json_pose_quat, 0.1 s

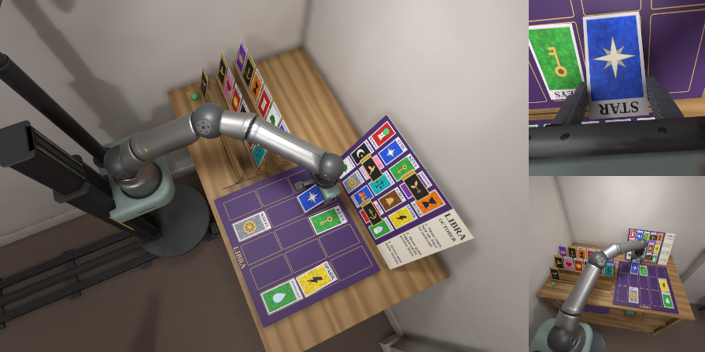R 623 -358 879, 7 0 -100, 1 100 0, 67. Camera 301 -595 1860, 16 35 -92, 91 -41 0
{"arm": {"position": [0.623, -0.358, 0.879], "rotation": [0.036, 0.003, 0.999, -0.002], "gripper": 0.067}}

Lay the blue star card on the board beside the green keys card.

{"arm": {"position": [0.629, -0.356, 0.864], "rotation": [0.035, 0.003, 0.999, -0.001], "gripper": 0.065}}
